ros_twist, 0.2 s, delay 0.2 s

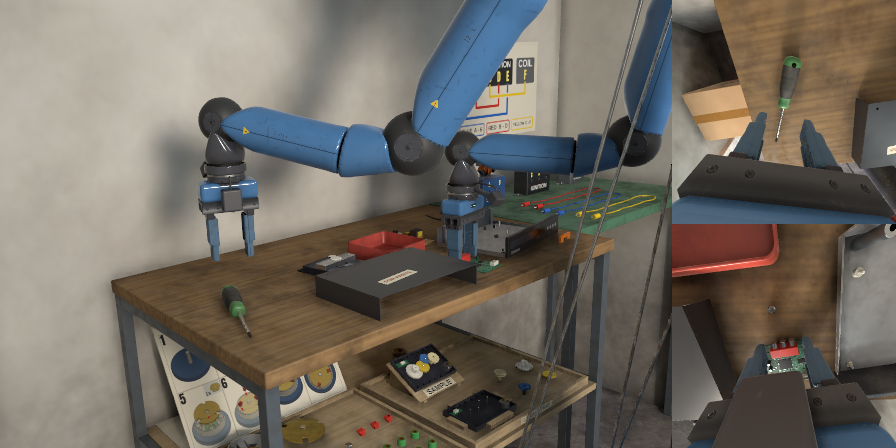R 411 -6 21, 0 0 -100, 17 -99 0, 51. L 495 502 122, 0 0 -100, -34 -94 0, 48. Base. Camera -465 1035 427, 76 -61 -24, -63 -77 -4

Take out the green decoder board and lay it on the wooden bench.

right_twist: {linear: {x: -0.003, y: -0.003, z: 0.073}, angular: {x: 0.00, y: 0.00, z: 0.00}}
right_gripper: {position: 0.047}
left_twist: {linear: {x: 0.000, y: 0.000, z: 0.000}, angular: {x: 0.00, y: 0.00, z: 0.00}}
left_gripper: {position: 0.048}
cmd_vel: {linear: {x: 0.000, y: 0.000}, angular: {z: 0.00}}
